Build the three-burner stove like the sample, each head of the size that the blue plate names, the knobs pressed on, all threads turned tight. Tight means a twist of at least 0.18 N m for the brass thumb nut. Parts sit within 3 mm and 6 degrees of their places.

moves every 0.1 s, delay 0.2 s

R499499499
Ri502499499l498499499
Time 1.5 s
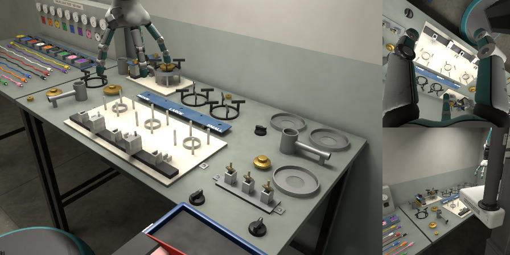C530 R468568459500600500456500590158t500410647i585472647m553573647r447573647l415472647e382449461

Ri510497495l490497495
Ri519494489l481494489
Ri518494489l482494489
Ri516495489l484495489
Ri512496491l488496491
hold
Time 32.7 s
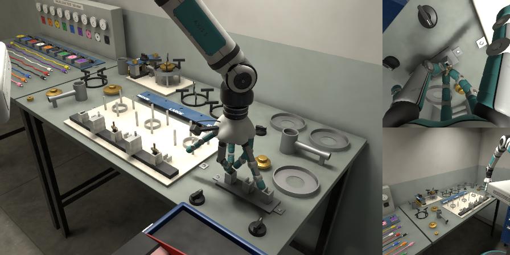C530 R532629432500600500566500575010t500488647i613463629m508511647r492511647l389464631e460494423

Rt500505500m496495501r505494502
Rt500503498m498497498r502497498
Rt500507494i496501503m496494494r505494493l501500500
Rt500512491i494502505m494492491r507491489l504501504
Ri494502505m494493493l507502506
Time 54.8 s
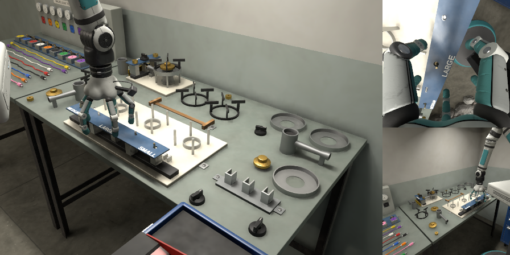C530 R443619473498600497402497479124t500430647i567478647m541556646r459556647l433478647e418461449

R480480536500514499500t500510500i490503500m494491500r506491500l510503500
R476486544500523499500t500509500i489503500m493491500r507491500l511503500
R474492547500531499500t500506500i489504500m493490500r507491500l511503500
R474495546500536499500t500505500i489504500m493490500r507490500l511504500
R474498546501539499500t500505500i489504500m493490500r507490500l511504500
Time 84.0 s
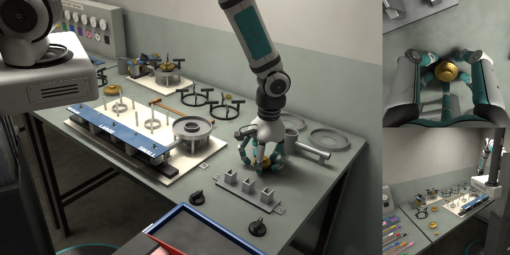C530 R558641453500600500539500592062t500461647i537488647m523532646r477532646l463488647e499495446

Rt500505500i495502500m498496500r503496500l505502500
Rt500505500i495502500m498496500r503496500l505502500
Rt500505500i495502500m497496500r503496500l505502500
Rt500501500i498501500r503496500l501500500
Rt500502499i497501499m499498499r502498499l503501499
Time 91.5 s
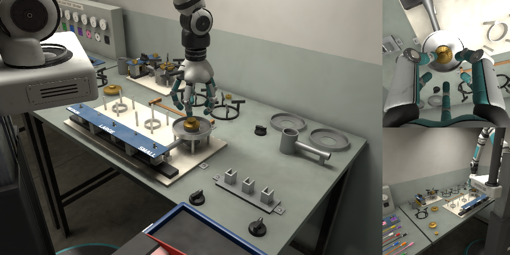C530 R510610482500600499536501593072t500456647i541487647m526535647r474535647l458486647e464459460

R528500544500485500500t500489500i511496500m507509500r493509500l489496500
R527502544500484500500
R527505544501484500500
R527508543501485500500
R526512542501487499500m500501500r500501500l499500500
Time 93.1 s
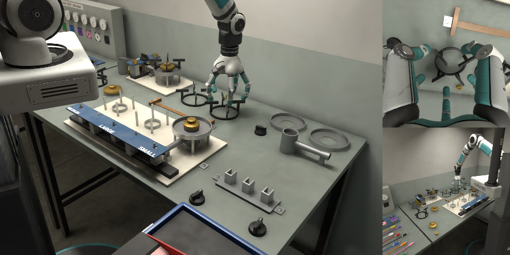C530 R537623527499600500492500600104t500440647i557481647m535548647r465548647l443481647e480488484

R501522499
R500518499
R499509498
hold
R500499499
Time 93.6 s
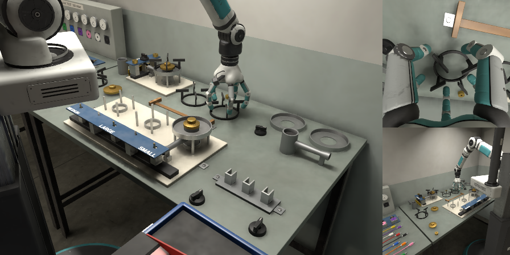C530 R538632527499600500492500600104t500440647i557481647m535548647r465548647l443481647e483494486

Rt500502500i499501500m499498500r501499500l501501500
Rt500505500i496502500m497496500r503496500l505502500
Rt500508500i492503500m495493500r505493500l508503500
Rt500510500i490503500m494491500r506491500l510503500
Rt500502500i497501500m498498500r501498500l503501500
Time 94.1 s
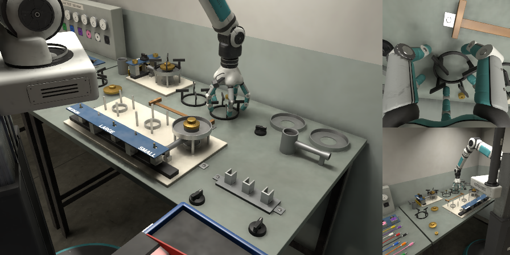C530 R538633527499600500492500600101t500442647i556482647m534547647r466547647l444482647e484494486

Rt500506499i492502499m495493499r505493499l508502499
Rt500509498i489503498m493490498r507491498l511503498
Rt500510498i488504497m492489497r508490497l512504497
Rt500512498i490504498m492488498r507489498l510503498
Rm494489498r505490498
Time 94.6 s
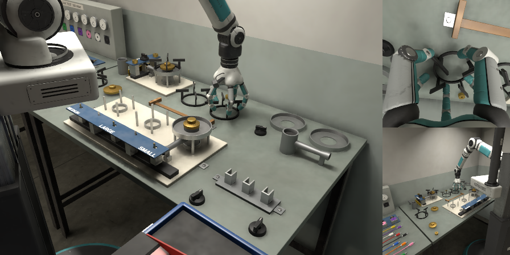C530 R538633527499600500492500600083t500449647i544485646m528540646r472540646l456486646e484494486

Rm495490498r504490498
Ri499500500m496490498
hold
R499497499
R499488498m497489498r503490498
R499477497
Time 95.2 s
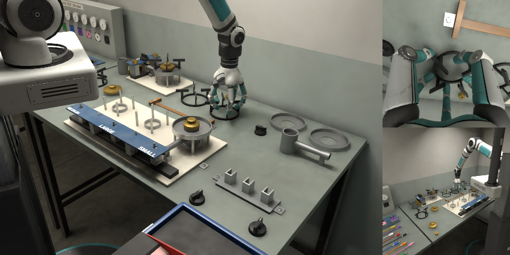C530 R538633527499600500492500600080t500449647i535489644m526538646r474538646l466489644e484494486

R495464489
R488457477
R482456465m498489498r502490498
R477462457
R475469452500501500500
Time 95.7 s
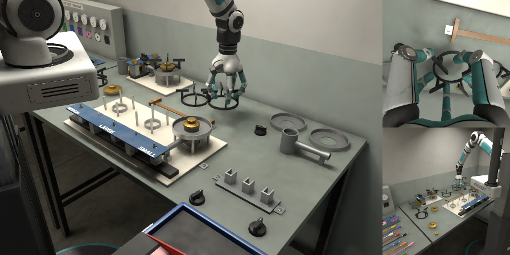C530 R536620522500600500492500600080t500448647i535489644m527538646r473538646l466489644e479483481

R474474450
R472478448r501489498
R472481447
R472486446
R472491446m499489498r501490498
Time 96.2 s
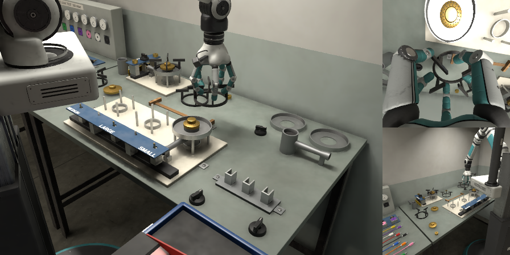C530 R521604495500600500493500600080t500448647i535489644m527538646r473537646l466489644e466462465

R474502451
R479512460
R487519475
R493520488m499488498r500489498
R497512496
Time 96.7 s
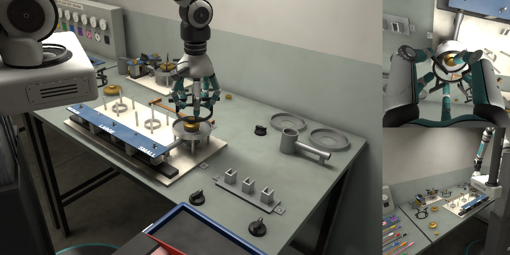C530 R508605470500600500493500600080t500448647i535489644m527537646r473537646l466489644e458454453

R499503498
hold
hold
R499501500
R499503501500500501500
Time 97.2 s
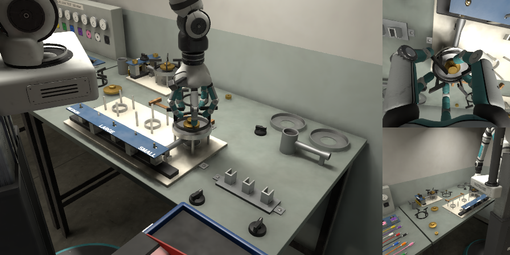C530 R507609469500600500493500600080t500447647i535489644m527537647r473536646l466489644e462456453

R499503501
R499503501
R499505500
R499507499
R500508499
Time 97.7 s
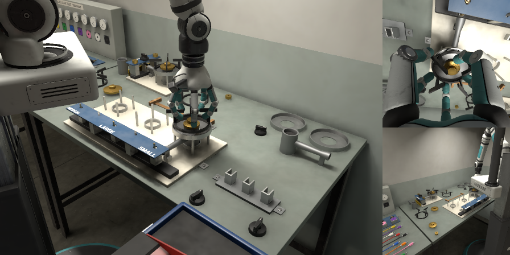C530 R506612469499600499493501600080t500447647i535489644m527537647r473536646l466489644e464458454

R500507499
R499504499
R499500499
hold
hold
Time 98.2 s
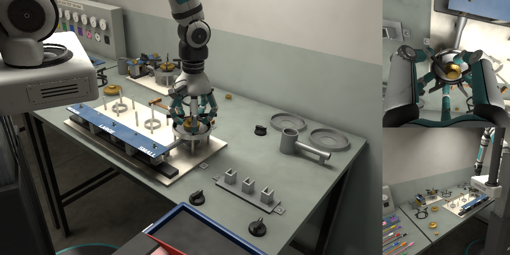C530 R506615469499600499493500600080t500447647i535489644m527537647r472536646l466489644e467460455

R500499499t500510498m499493498r501493499
Rt500504500m500497500r500498500
Rt500499500m501500500r499500500
R499499499i501500500m501501500r499501500l499500500
Ri502499500l498499500
Rt500499500m501501500r499501500
Rt500497500i504499500m502502500r498502500l496499500
Rt500493500i509497501m506507500r495506500l490497501
Rt500492500i516495502m507509500r494509500l483495502
Rt500495499i516495502l484495502
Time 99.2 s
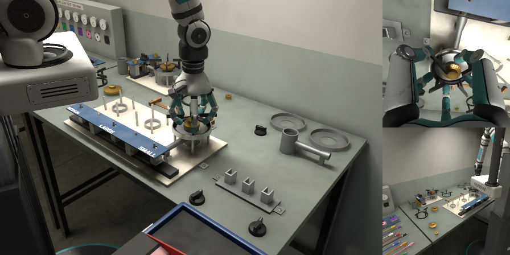C530 R506615469499600500493500600085t500444647i537488644m528539647r471538646l464488644e467460455

Rt500499499i512496501l488496501
Rt500502499
Rt500503500i503499500m500501500
Rt500503500
hold
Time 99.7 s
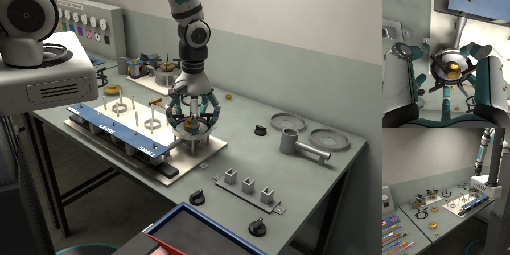C530 R506615469499600500493500600103t500438646i554482646m535547647r466547646l445482646e467460455

hold
R500489499
R501479499
R509472499
R521472500500496501500t500502500i498501500m499499500r501499500l502501500
R541479501500485501500t500506500i495502500m497496500r503496500l505502500
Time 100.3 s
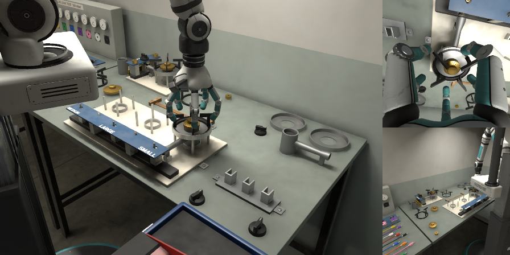C530 R507610469499600500493500600102t500441646i555482646m535548647r466547646l444482646e464458454

R557489502501472500500t500509500i492503500m495493500r505493500l508503500
R564497502501462500500t500510500i490503500m494491500r507491500l510503500
R565502502501457499500t500511500i489503500m493490500r507490500l511504500
R564506502500454499500t500511500i489503500m493490500r507491500l511503500
R564508502500454499500t500505500i493502499m495494499r504494499l507502499
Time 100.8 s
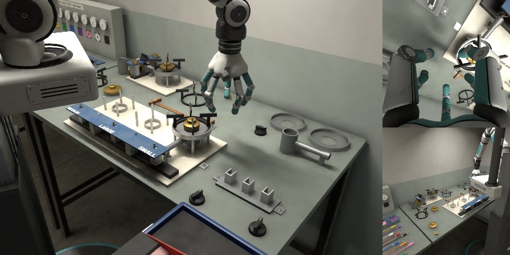C530 R533603471498600500450499587083t500451646i547485647m530541647r471540646l453485646e469461452

R564511502501454499500t500499500i499500500m499499500r500500501l500500501
R562514502501456499500t500501500i499501500m499499500r501499500l501500500
R558520502501466498500t500505499i494502499m496494499r504495499l506502499
R551525502501479498500t500514496i482506494m489484494r511484494l518506494
R535526501500490499500t500501500i499500500m500499500r500499500l501501500
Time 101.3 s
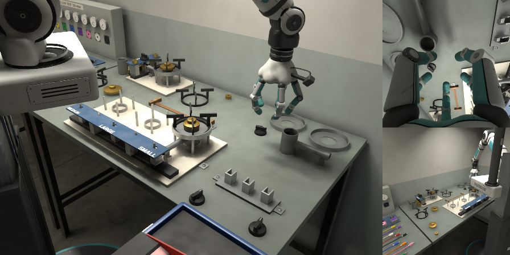C530 R568609472499600500403499522068t500457646i540487646m524534647r475534647l460487647e489480454

R518523500l496499502
R505513500i509497503r495508503
Rt500498501
hold
Rm500501500
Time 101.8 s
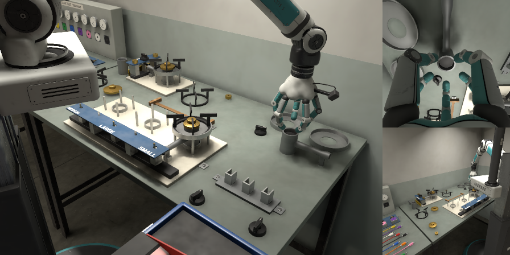C530 R581620472499600500400499509062t500460646i537488646m523531646r477531646l463488647e500499455

hold
hold
R500511498
R500521498
R500524498
R499518499
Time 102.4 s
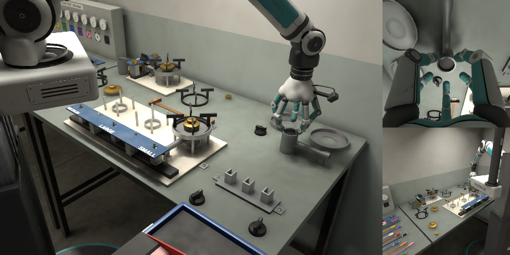C530 R581623472499600500400499509063t500460646i538488646m523532646r477532647l462488647e500499455

R499510499
hold
hold
Rt500501500i499500500m499499500r501499500l502501500
Rt500505500i496501500m497496500r503496500l505502500
hold
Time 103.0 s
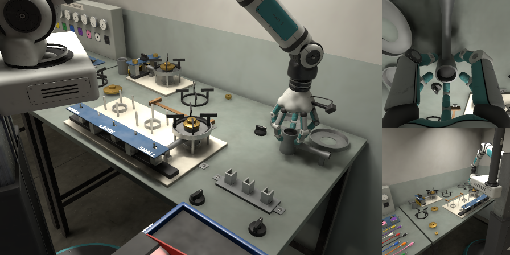C530 R581629472500600500400500509063t500460646i538488646m523532646r477532647l462488647e502505455

Rt500505500i496502500m498496500r503496500l505501500
Rt500505500i496502500m497496500r503496500l505501500
Rt500505500i496502500r503496500l505501500
Rt500505500i496501500m497496500r503496500l505502500
Rt500505500i496501500m497496500r503496500l505502500
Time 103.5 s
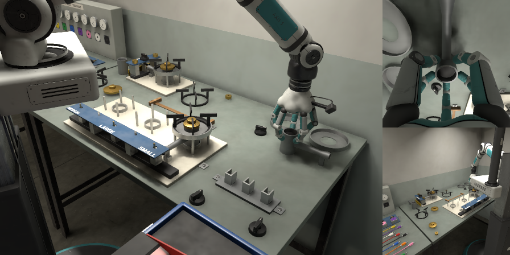C530 R581629472500600500400500509050t500467646i533490646m520527646r481527647l469490647e502505455

Rt500499500i496501500m499499500r500499500l501500500
Rt500499500i499500501m500501500
Rt500507497i492502497m494492496r506492496l510503496
Rt500514494i484505492m489485492r511485491l519507491
Rt500518492i478507488m486480488r515480488l525509487
Rm486481489
Rl523508488
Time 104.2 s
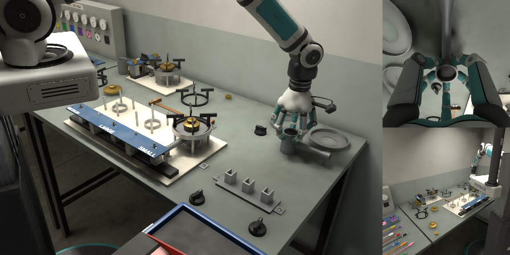C530 R581629472500600500400500509043t500471646i528491646m518524646r483524646l473491647e502505455

Rt500515493r513481489l522507488
Ri479507489
R499497500
R498488500
R495476501
R482465505500502499500
R466460509500505500500
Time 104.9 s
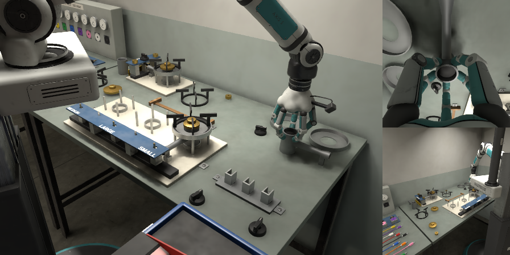C530 R581628472499600500400499509042t500472646i528491646m518524646r483523646l474491646e501504455

R453462513500512500500
R446468516500520500500
R442473517500526501500
R441475517500530501500
R441477517500532501500
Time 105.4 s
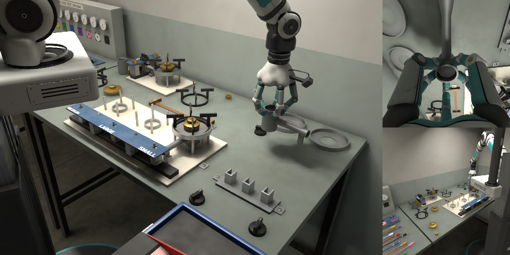C530 R563610478501600500404501526042t500472646i528491646m518524646r483523646l474491646e488480457

R441479518500532501500
R440479518500531501500
R440479517500531501500
R440479517500532501500
R441480517500532501500
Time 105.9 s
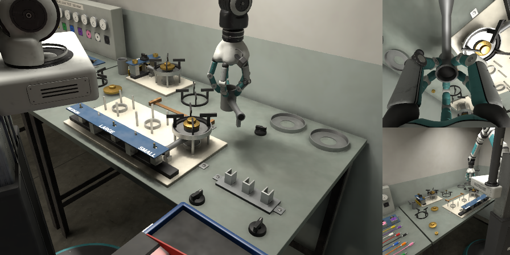C530 R531598488500600500433500574042t500472646i528491646m518524646r483523646l474491646e467461459

R440482518500532501500
R439486518500531501500
R439495518500527501500
R441506517500522501500m485482489r514482489
R448524515500515501500
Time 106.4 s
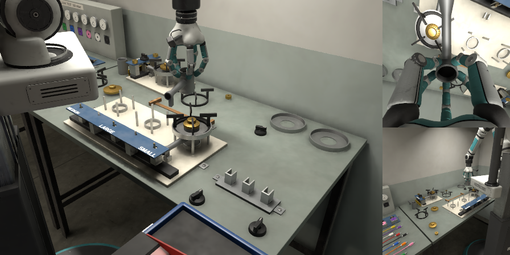C530 R499589498501600500485500599042t500472646i528491646m518524646r483523646l474491646e445450457

R458540512501507501500
R472551508501502501500
R483554504
R492545502
R497530500500500500500
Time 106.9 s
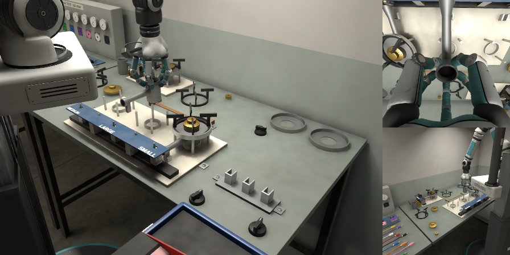C530 R474604505500600500509500600042t500472646i528491646m517524646r483523646l474491646e443452467

R499514499
hold
hold
hold
R501502499
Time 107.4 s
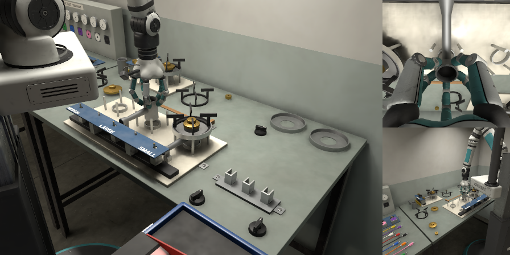C530 R472619506500600500509500600042t500472646i528491646m517524646r483523646l474491646e451460479

R501505500500501501500
R501505500
R501505499500501500500
R500505498
R499506499
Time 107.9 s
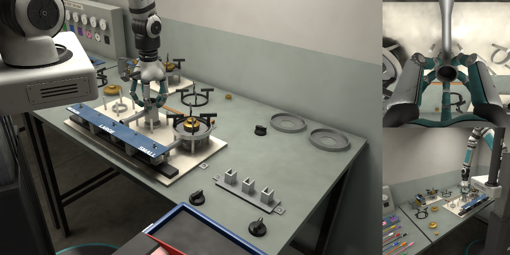C530 R472620506499600500510500600042t500472646i528491646m517524646r483523646l474491646e452462480

R499506499
R500506499
R500507498
R500506498
R499503499
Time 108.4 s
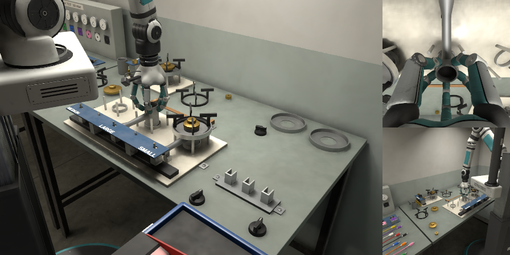C530 R473624506500600500510500599042t500472646i528491646m517524646r483523646l474491646e455464483

R499500499
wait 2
Rt500508497i489504496m492490496r508491496l512504495
Rt500501500i499500500m500499500r500499500l501500500
Rt500499500i501500500m500501500r499500500l499500500
Rr500500499
Rt500500499i500500499m500501499r500500499l500500499
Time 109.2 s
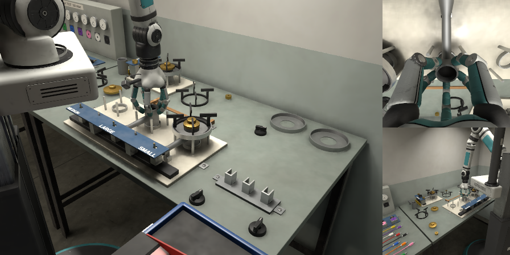C530 R473626506500600500510500599044t500471647i529490647m518524647r483524647l473491647e456466484

Rt500499499i501500499r500501499l500500499
Rt500495500i505499500m503504500r497504500l496499500
Rt500493500i507498500m504506500r496506500l492498500
Ri505498501m503504501r497504501
Rt500498500i502499500l496499499
Rl499500500
Ri499500500
